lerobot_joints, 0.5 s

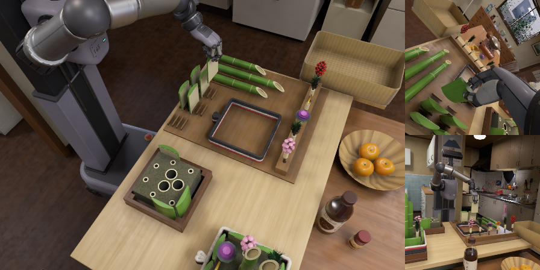R joints 129 10 62 105 86 69 -77, 476 74 196, 0 0 -100, 98 -18 0, 7, tips 13 29 104, 20 49 105, 5 49 105, -9 34 50. Torso joints 737. Base. Camera 720 -624 851, -22 52 -83, 94 33 -4
{"j1.pos": 129.4, "j2.pos": 9.8, "j3.pos": 62.4, "j4.pos": 104.8, "j5.pos": 86.1, "j6.pos": 69.1, "j7.pos": -76.6, "grip.pos": 9, "thumb_x.pos": 12.7, "thumb_y.pos": 29.0, "thumb_z.pos": 104.0, "index_x.pos": 19.9, "index_y.pos": 49.0, "index_z.pos": 104.7, "middle_x.pos": 5.4, "middle_y.pos": 48.6, "middle_z.pos": 104.8, "ring_x.pos": -8.6, "ring_y.pos": 33.8, "ring_z.pos": 49.9, "t1.pos": 737.4, "forward.pos": 0.0, "left.pos": 0.0, "turn_left.pos": 0.0}

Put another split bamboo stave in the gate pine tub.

{"j1.pos": 134.2, "j2.pos": 16.7, "j3.pos": 59.8, "j4.pos": 104.4, "j5.pos": 93.5, "j6.pos": 81.2, "j7.pos": -67.2, "grip.pos": 0, "thumb_x.pos": 13.7, "thumb_y.pos": 41.5, "thumb_z.pos": 98.9, "index_x.pos": 18.7, "index_y.pos": 42.9, "index_z.pos": 102.9, "middle_x.pos": 4.5, "middle_y.pos": 42.3, "middle_z.pos": 102.5, "ring_x.pos": -8.6, "ring_y.pos": 35.6, "ring_z.pos": 46.8, "t1.pos": 737.6, "forward.pos": 0.0, "left.pos": 0.0, "turn_left.pos": 0.0}
